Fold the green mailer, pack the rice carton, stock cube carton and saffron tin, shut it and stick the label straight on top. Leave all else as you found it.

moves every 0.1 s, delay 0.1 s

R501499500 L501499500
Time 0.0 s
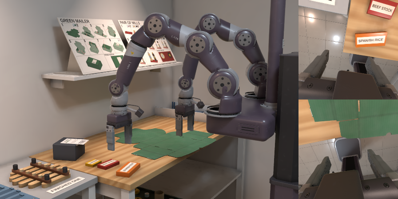C510 R541613663500600500556500583094e566491660 L472610598501600500556500583094e509494589

B500496499
B499485497
B499470495
B498457493
B497448491
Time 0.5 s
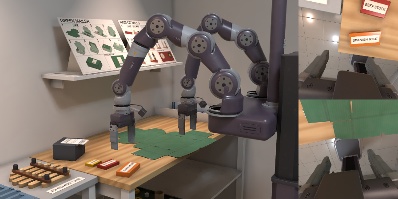C510 R546613670501600501557499582094e570491666 L477611606502600500557499582094e513494595

B497443489
B497442489
B497445490
B498452491
B498463493
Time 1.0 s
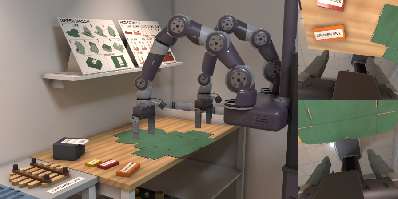C510 R569613698500600500560500580094e591491691 L497610636501600499560500580094e531494623

B499476496
B500490498
hold
hold
hold
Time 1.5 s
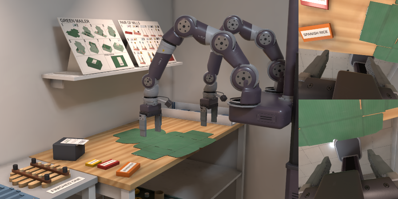C510 R574613705500600500561500580094e599491700 L502610644501600500561500579094e538494633

hold
hold
hold
hold
hold
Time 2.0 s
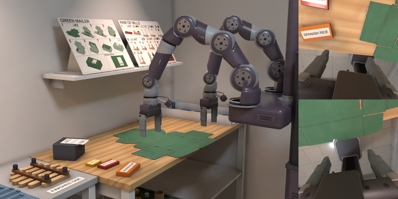C510 R575613705500600500561500579094e599491700 L502610644501600499561500579094e538494633

R501502500 L501502500
R502508500e500509500 L502508500e500509500
R502516500e501517500 L502515500e500517500
R501520500e500521500 L501519500e500521500
R501518500e500520500 L501518500e500520500
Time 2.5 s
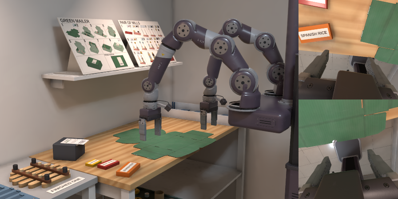C510 R575619705501600500561499579094e599495700 L502615644501600500561500579094e538498633

R501513500e501515500 L501513500e501515500
hold
hold
R502500500
hold
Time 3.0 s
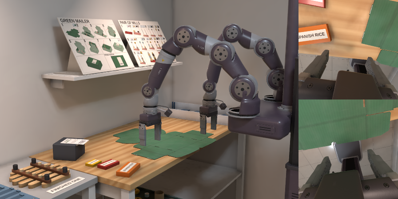C510 R575623705500600500561499579094e599501700 L502620644501600500561500579094e538504633

hold
R501502500500492500491 L509503522501500501500
R501506500500484500483 L516506544502500503500
R502507501500482500500 L519507552502500504500
R502507501500482501491 L519506553503500503500
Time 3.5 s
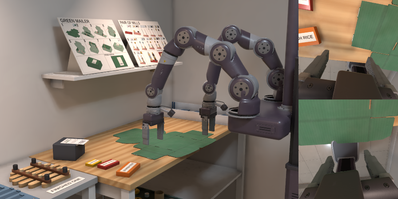C510 R575625705501600500548499588077e598503701 L506622656498600501561500579094e540505638

R502507499500482501500 L519506552503501503500
R502507499500482500492 L519506551504501503500
R501507499500481500500 L520507551504500503500
R501507499500482500491 L519507552503500503500
R501507500500482500500 L519507553503500503500
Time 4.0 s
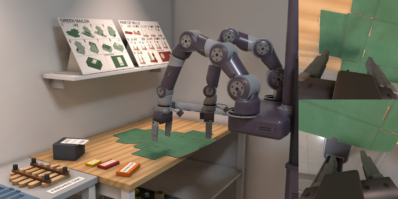C510 R575629705500600500514500599051e596506701 L515626684492600505561501579094e547509655

R502507500500482500492 L519507552504501503500
R502507499500482501500 L519508551504501503500
R501506499500482501491 L518512549503500503500
R501506499500482500500 L514526538503500502500
R501507499500482500492 L509538524
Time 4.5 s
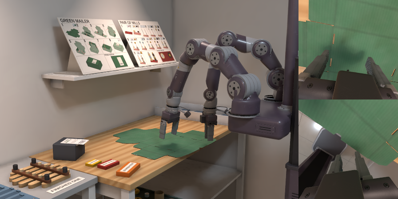C510 R575633705500600500479500598034e593509701 L524633711487599509562501579094e555518670

R501507499500482500500 L504531511
R501507499500482500491 L502517502
R501506499500482500500 L501510498
R501507499500482500492 L501513496
R500507500500482501500 L501514496
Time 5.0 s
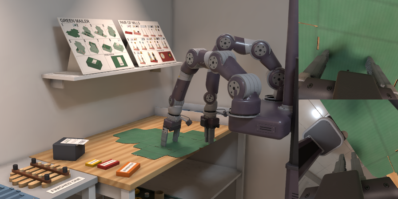C510 R576638704500600500447500585008e591513702 L525643716486598511562500579094e555529676

R499507500500482501492
R499507500500482500500
R499507500500483500500
R500508500500489500500
R500507500
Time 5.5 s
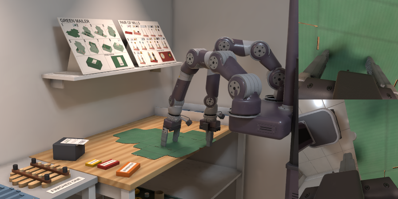C510 R576642704500600500422500563000e590517702 L525643716486598511562500579094e555530676

R499504500
hold
hold
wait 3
R498499500
hold
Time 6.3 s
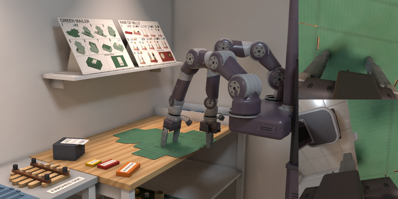C510 R576644704499600500421500562000e589519702 L525643716486598511562500579094e555530676

hold
hold
R495501504 L502514496
R491501508 L502514496500501499500
R491500507 L503514495500502499500
R495499503
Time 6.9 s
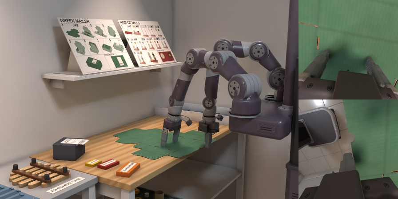C510 R574644706500600500421500562000e589519703 L525643716486598511562500579094e555530676

R495497503 L504514494
R495494503 L504514494499502499500
R494490504
R493487504
R492485505
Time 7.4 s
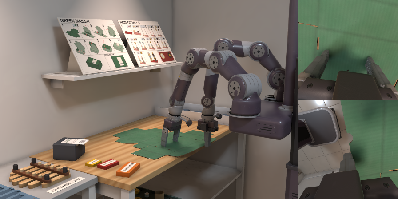C510 R574642706501600499421501562000e589518704 L525643716485598512562500578094e555529676

R491483505
R491484506
R492488505
R499501499 L503514495499501498500
R507514493 L502514496499500498500
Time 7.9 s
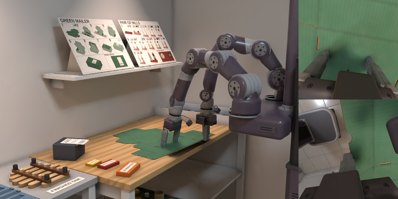C510 R572634707501600499421501562000e592512704 L525643716485598512562500578094e555529676

R508520493 L501514496
R504520496
R498514501
R494504505 L502514495
R494494505 L502514495500501499500
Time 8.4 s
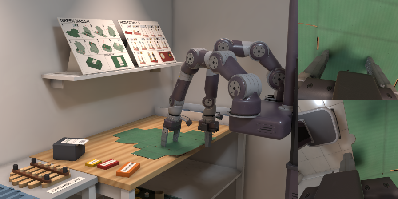C510 R574643705500600500421500562000e589519703 L525643716486598511562500578094e555529676

R494486504 L503514495
R491480506
R489477508
R485475511
R481476514500502501500
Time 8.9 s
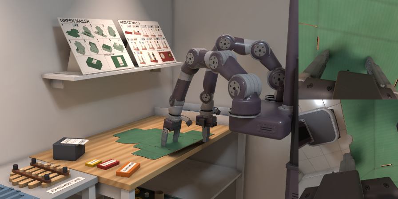C510 R571636708500600500421500562000e592513704 L525643716485598511562500578094e555529676

R476480519498507502500 L502514495
R475486523496512504500 L502514496499500499500
R480494521495513504500 L501514496
R486500518495510503500
R489503516496509503500
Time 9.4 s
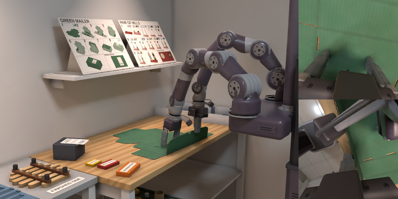C510 R561627717496600495431501572000e594510710 L525643716485598511562500578094e555529676

R489505515496509504500 L501514496500499499500
R488509517494512504500
R488512520492515504500
R492511516492517503500
R495505511493518502500
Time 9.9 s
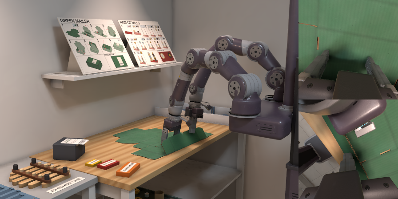C510 R555631725488598484447507584000e594516719 L525643716485598511562500578094e555529676

R497490515497518501500
R496477524501518500500
R495476530502519499500 L501514496
R495482532502519499500
R494491536503518499500
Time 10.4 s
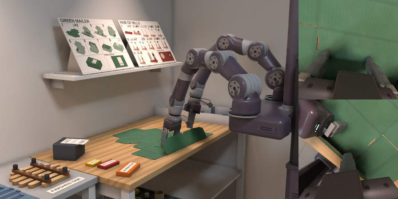C510 R553625735481597485477511597000e597513724 L525643716485598511562500578094e555529676

R494498539503517499500
R494502540502517499500
R495502540502518499500
R495503539503518500500
R494504538503518500500
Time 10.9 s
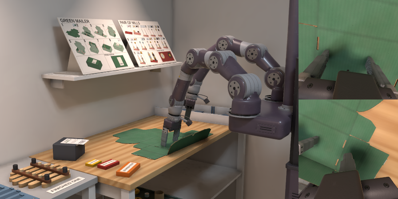C510 R550623756480598495511507599000e599516731 L525643716486598511562500578094e555529676

R494508535503518499500
R494513530503517499500
R495519524503517499500
R495524519503518500500
R495530513502518500500
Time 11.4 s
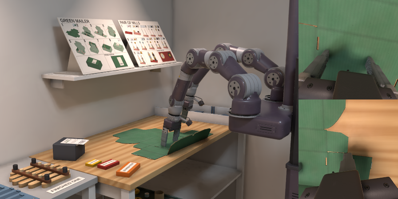C510 R547629774481598506543502590000e596527737 L525643716486598511562500578094e555529676

R496532508502516499500
R497525503502510500500
R499516500
hold
R500503499
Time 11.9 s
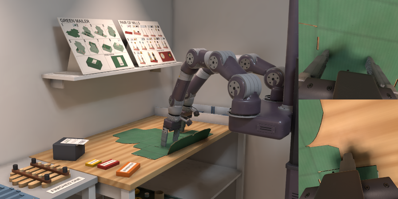C510 R545642778484598513562500578000e593539739 L525643716486598511562500578094e555529676

hold
hold
R495503496
R491504492
R491503492
R493502494
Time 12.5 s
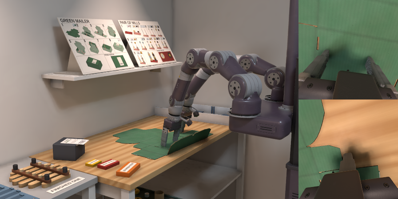C510 R544642777484598514562500578000e592539738 L525643716485598511562500578094e555529676

R495496496
R496490496499499501500
R495484495495499504500
R493481493490500507500
R491480489487500510500
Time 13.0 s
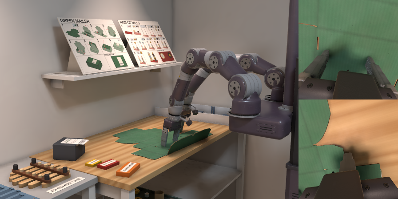C510 R543638776482598511562503579000e593536738 L525643716486598511562500578094e555529676

R487479486486500512500 L501514496500500499500
R483481481486500512500
R479485475486499512500
R476490472486499512500
R475499471487500510500
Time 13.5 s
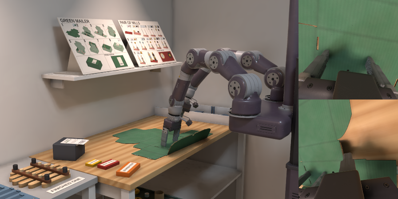C510 R536628767463592486558534574000e597532740 L525643716486598511562500578094e555529676

R477512473492500507500
R481521477496500504500
R486526483
R492527489
R496521494
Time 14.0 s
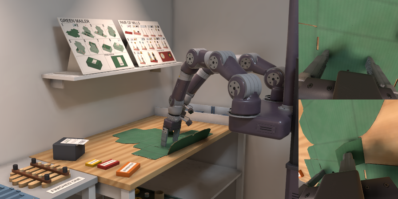C510 R525635755454585474553550568000e593541738 L525643716486598511562500578094e555529676

R498514497
R499508499
R499504499501500499500
R499490500506500494500
R498474501511500490510
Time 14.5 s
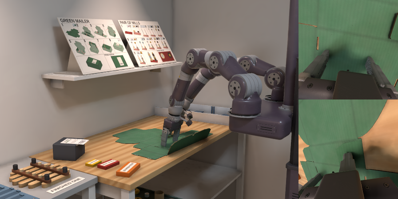C510 R524640753453585475553550568000e591545738 L525643716485598511562500578094e555530676

R499465503514500489507
R503465507515500488518
R507469514514500488500
R511477520514500488517
R510496519512500490500
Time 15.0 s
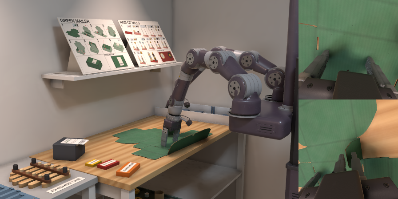C510 R526624757471596497560521577018e589528730 L525643716486598511562500578094e555529676

R506514513509500492496
R502526506507500494500
R499528501505500496500
R498518499
hold
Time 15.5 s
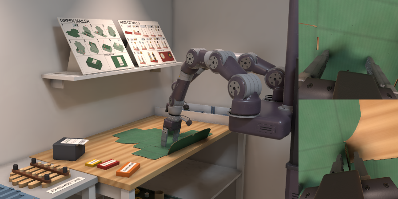C510 R529631763484598512562500579029e586534728 L525643716486598511562500578094e555529676

R500500500
R500499500500500500478
hold
hold
hold
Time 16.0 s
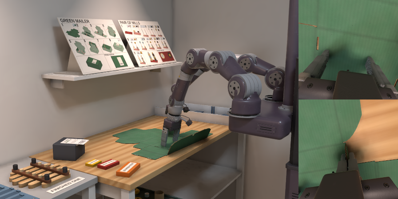C510 R529633762484598513562500579007e586535728 L525643716486598511562500578094e555529676

R500500500500500500497
R502498498
R504496496
R508493493
R512492490
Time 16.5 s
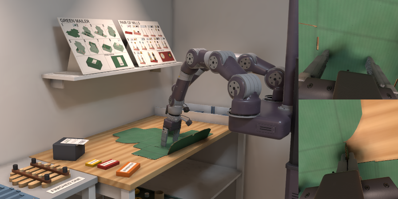C510 R529632762483598513561500579007e586534728 L525643716486598511562500578094e555529676

R515491487
R518492485500500498505
R520495483
R521499482
R521504482
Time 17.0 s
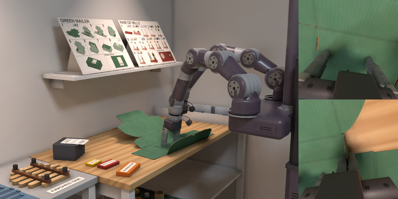C510 R537630756483598514562500578008e589525725 L526643716486599511563500577094e555529676

R520510483
R517516485
R515521488
R511523491
R506523494
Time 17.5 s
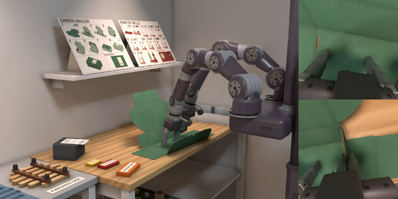C510 R547634748482597514561500579008e591521723 L526643716486598511563500577094e555530676

R502521498
R500518500499500498490
R498515501
R497514502
R497516502
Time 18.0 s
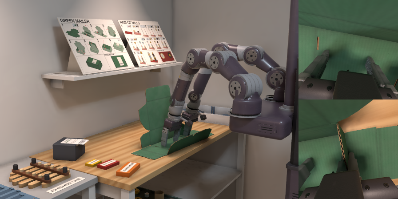C510 R550639746482597514561500579006e590524723 L526643716485598512563500578094e555530676

R497517502
R496515503
hold
hold
R498510501e494505503 L492496487505499495485e498507500
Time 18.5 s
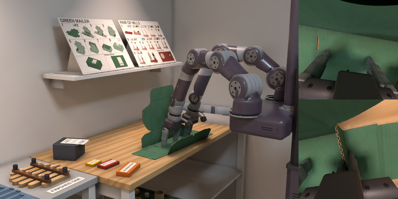C510 R550641746482597514561500579006e589526723 L526643716485598512562500578094e555530676

R500510500 L483480476510499493462
L471476470514499493500e476474461
Re496509502 L466485465514499493476e473490458
L463493464513499493500
L462497465513499494478
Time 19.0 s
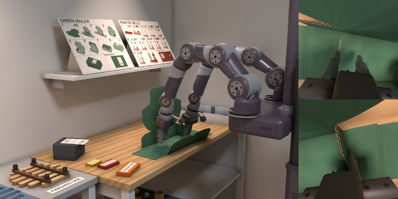C510 R550641746482597514561500579006e589525724 L516636703495596528560480578034e546523661

L462498465513499494500
R501510499 L461499468512499494489
L457500482512499494500
L454500500512499495500
L460501520511499495500
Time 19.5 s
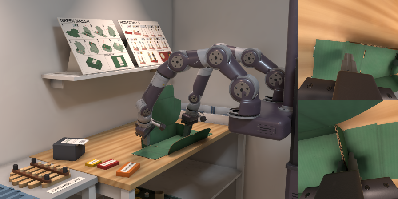C510 R550641746482597514561500579006e589525724 L494634687505586551554454571000e532532640

L473502535509499496500
L502502540
L526501535502499500500
L528501513
L521501492
